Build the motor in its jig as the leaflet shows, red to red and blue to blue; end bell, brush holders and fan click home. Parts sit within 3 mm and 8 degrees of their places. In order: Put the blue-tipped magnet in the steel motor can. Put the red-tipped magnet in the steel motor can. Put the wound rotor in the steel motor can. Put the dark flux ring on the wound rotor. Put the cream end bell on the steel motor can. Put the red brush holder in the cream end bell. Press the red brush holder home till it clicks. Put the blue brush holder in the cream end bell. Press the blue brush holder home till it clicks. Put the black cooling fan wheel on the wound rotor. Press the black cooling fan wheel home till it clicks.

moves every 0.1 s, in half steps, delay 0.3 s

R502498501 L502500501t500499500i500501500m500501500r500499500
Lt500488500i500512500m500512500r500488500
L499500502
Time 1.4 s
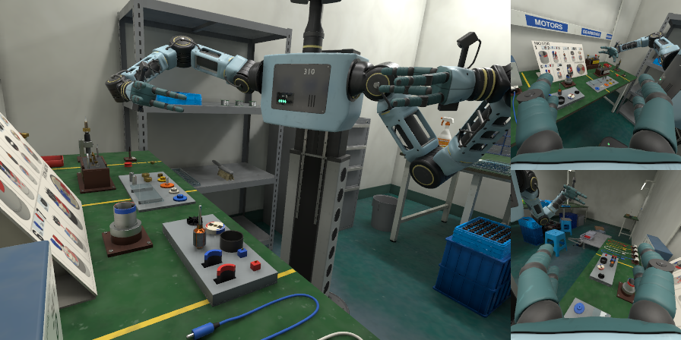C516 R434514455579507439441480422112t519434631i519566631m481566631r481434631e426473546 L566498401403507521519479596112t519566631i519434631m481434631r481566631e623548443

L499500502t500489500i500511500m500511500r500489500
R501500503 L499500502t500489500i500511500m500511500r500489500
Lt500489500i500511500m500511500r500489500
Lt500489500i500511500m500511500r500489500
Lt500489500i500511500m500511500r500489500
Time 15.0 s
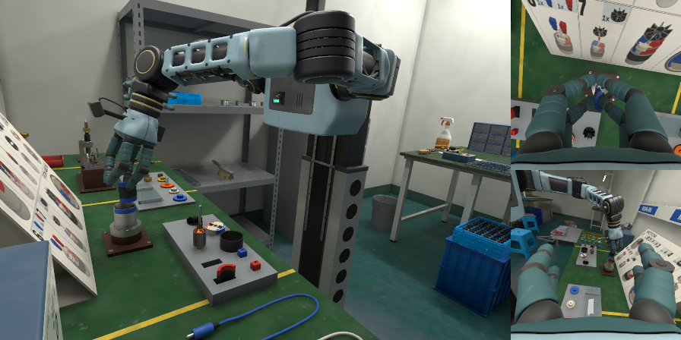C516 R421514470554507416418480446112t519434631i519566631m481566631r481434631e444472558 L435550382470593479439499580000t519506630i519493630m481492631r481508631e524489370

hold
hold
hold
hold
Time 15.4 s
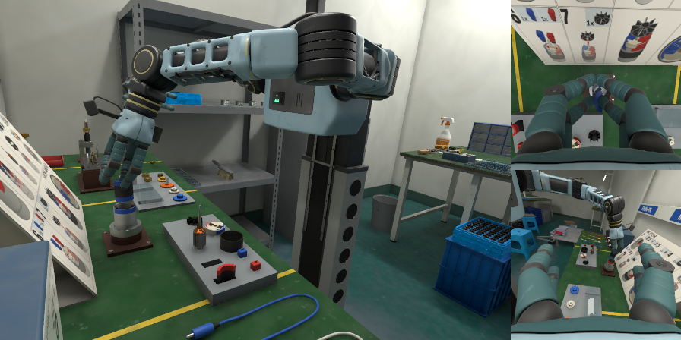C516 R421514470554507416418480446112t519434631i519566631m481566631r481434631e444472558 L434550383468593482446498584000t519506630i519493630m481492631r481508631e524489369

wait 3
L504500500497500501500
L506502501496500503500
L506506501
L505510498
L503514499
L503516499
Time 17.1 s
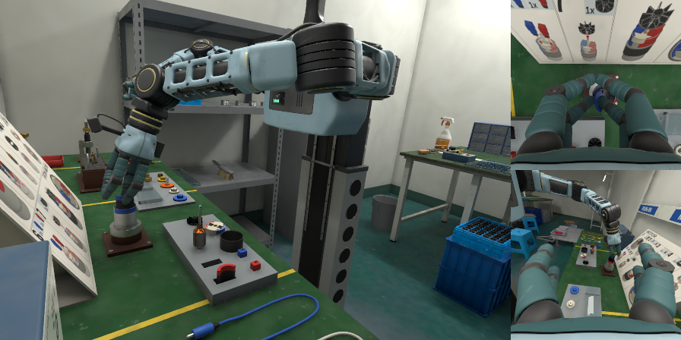C516 R421514470554507416418480446112t519434631i519566631m481566631r481434631e444472558 L434558383467592480446499584000t519506630i519493630m481492631r481508631e524493369

hold
L502500501
hold
hold
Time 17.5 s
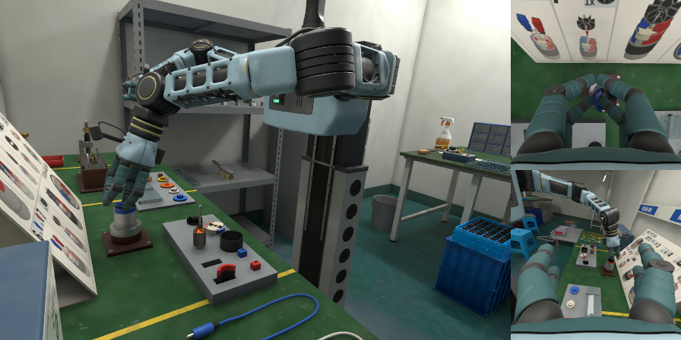C516 R421514470554507416418480446112t519434631i519566631m481566631r481434631e444472558 L434560383467592480446499584000t519506630i519493630m481492631r481508631e524494369

L503498499t500499499i500503499r500495498
Lt500502500i500499500m500501499r500499499
Lt500507501i500494501m500495500r500504500
Lt500509501i500491501m500493500r500507500
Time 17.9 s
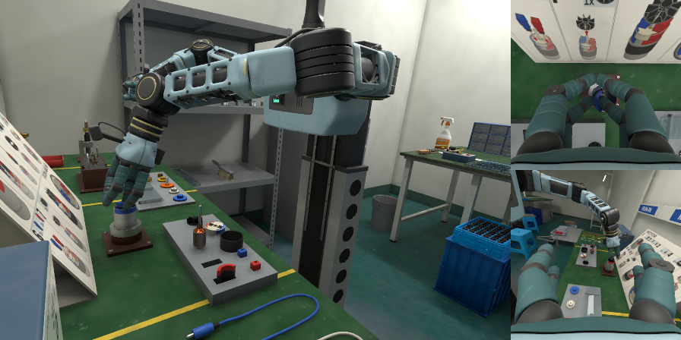C516 R421514470554507416418480446112t519434631i519566631m481566631r481434631e444472558 L434561383467592480446499584000t519506630i519493630m481492631r481508631e524494369

Lm500493500r500507500
Li500495500r500505500
Lm500498500
hold
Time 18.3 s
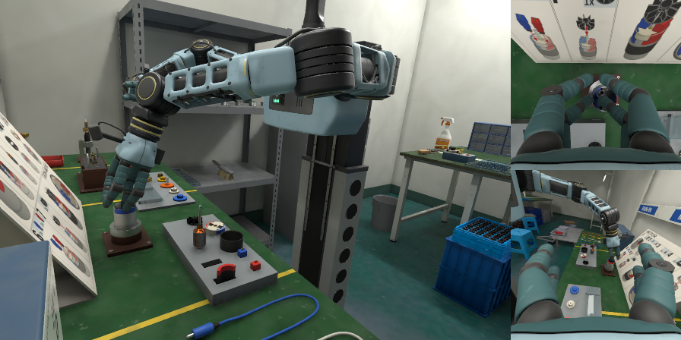C516 R421514470554507416418480446112t519434631i519566631m481566631r481434631e444472558 L434560383467592480446499584013t519515631i519486631m481486631r481514631e524494369

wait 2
L505490498
L512480495499500502500
L531462485498500504500
L555448470497500505500
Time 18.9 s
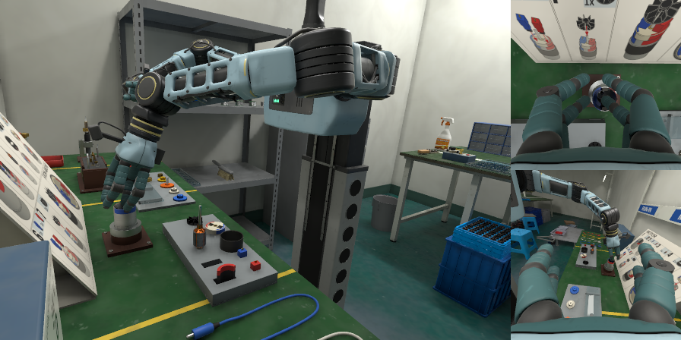C516 R421514470554507416418480446112t519434631i519566631m481566631r481434631e444472558 L434560383467592480446499584016t519516631i519484631m481484631r481516631e524494369

L585448452495500509500
L613458438493500510500
L631476430492498511500
L641496424492498511500
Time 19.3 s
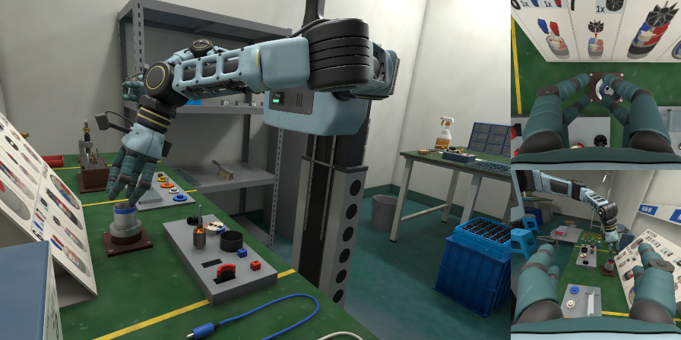C516 R421514470554507416418480446112t519434631i519566631m481566631r481434631e444472558 L444552377463590478446499584016t519516631i519484631m481484631r481516631e533490364

L642522422491498513500
L642544422489498512500
L634562429490500510500
L619570439493500510500
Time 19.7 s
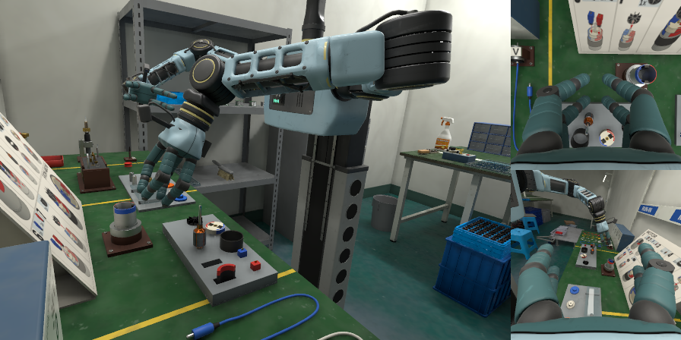C516 R421514470554507416418480446112t519434631i519566631m481566631r481434631e444473558 L463551366457587474446499584016t519516631i519484631m481484631r481516631e558490356

L591558453494500506500
L562542470495498504500
L535524485
L517512493
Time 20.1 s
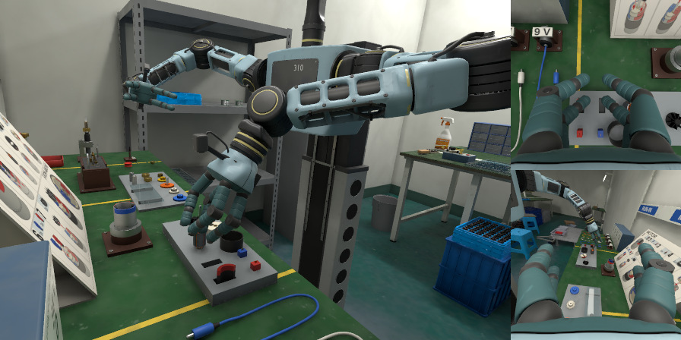C516 R421514470554507416418480446112t519434631i519566631m481566631r481434631e444473558 L483562355452582469446499584016t519516631i519484631m481484631r481516631e581495357

L505502498500500500500
L503500499
hold
hold
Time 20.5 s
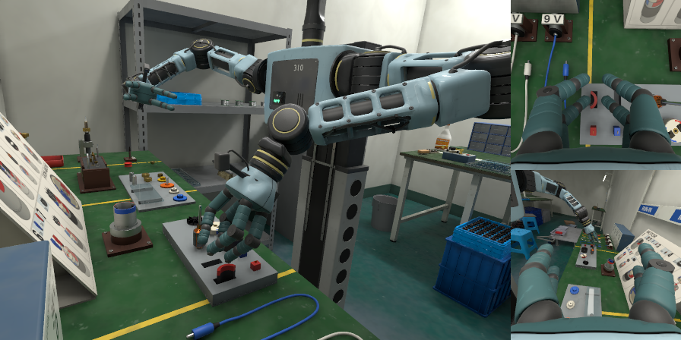C516 R421514470554507416418480446112t519434631i519566631m481566631r481434631e444472558 L487565353452581468445500583016t519516631i519484631m481484631r481516631e586496358

L502510501
L502522501
L504530502
L504530502
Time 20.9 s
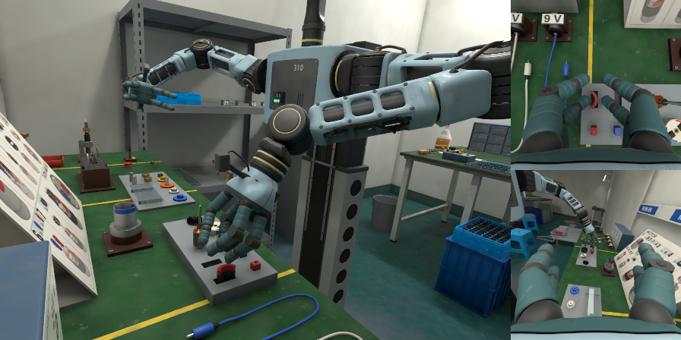C516 R421514470554507416418480446112t519434631i519566631m481566631r481434631e444472558 L487565353452582468445500584016t519516631i519484631m481484631r481516631e586496358

L502526501
L502522501
L502514501
hold
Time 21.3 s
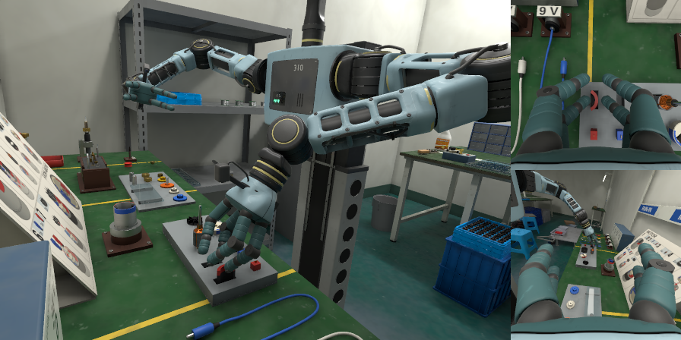C516 R421514470554507416418480446112t519434631i519566631m481566631r481434631e444472558 L487571353452582468445500584016t519516631i519484631m481484631r481516631e584497358

hold
hold
hold
hold
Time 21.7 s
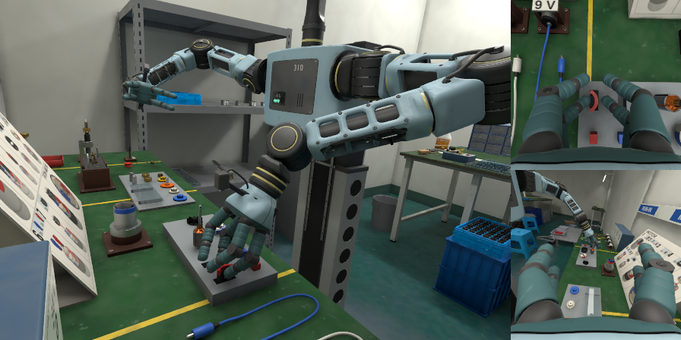C516 R421514470554507416418480446112t519434631i519566631m481566631r481434631e444472558 L487572353452582468445500584016t519516631i519484631m481484631r481516631e584497358

hold
L499498502
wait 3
Lt500495500i500505500m500505500r500495500
hold
Lt500495500i500505500m500505500r500495500
Lt500494500i500505500m500505500r500495500
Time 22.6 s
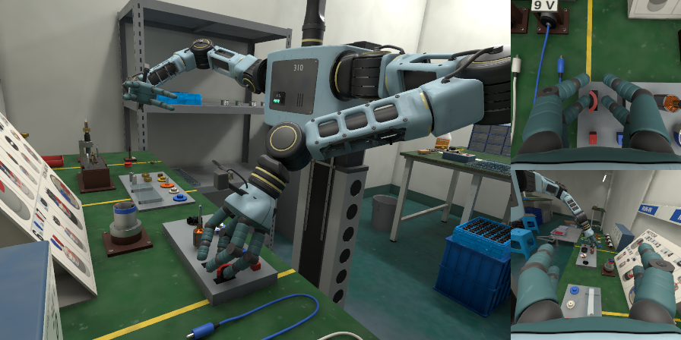C516 R421514470554507416418480446112t519434631i519566631m481566631r481434631e444472558 L487572353452582468445500584015t519515631i519485631m481485631r481516631e583497358

Lt500495500i500505500m500505500r500495500
Lt500494500i500505500m500505500r500495500
Lt500498500m500501500r500499500
Lt500497498i500505497m500505497r500495497
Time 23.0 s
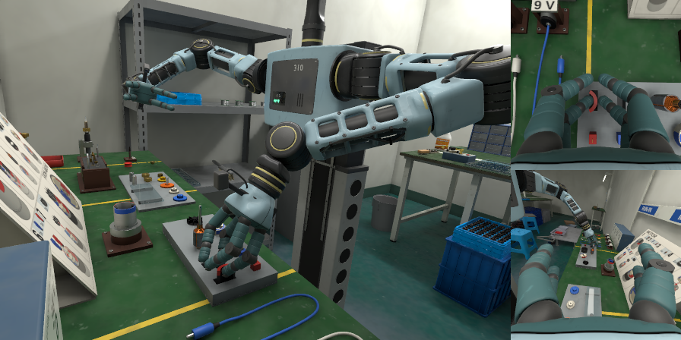C516 R421514470554507416418480446112t519434631i519566631m481566631r481434631e444472558 L487572353452582468445500584001t519508631i519491631m481491631r481510631e583497358

L502500501t500494496i500509495m500510495r500490495
Lt500495497i500508496m500509496r500491496
Lt500498499i500503498m500504498r500496498
hold
